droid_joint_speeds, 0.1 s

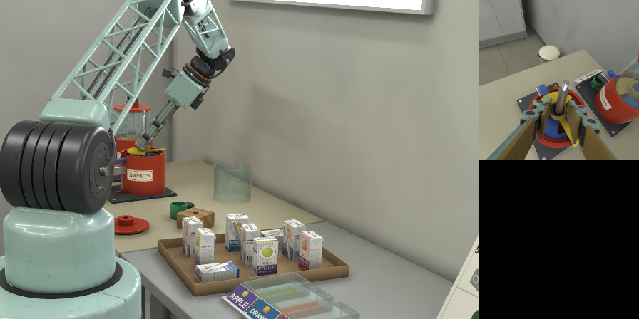R joints -14 61 56 39 71 69, 966 440 163, -19 57 -80, 95 32 0, 33. Torso joints 157. Base. Camera -869 -736 625, 88 41 -23, 43 -90 3

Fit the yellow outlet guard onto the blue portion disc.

[0.00, 0.01, 0.02, 0.01, -0.02, -0.02, 1.00, 0.000, 0.000, 0.000, 0.00]
